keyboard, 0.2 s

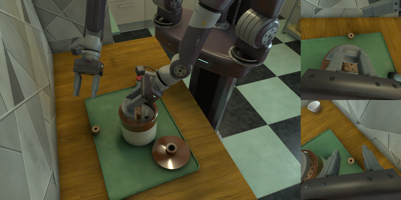R -235 577 564, -12 62 -78, -99 -1 15, 54. L -70 586 536, -73 68 -4, -5 1 100, 36. Base. Camera 779, 0 73 68, 100 0 0

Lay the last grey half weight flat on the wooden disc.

L> f14 w1 x14
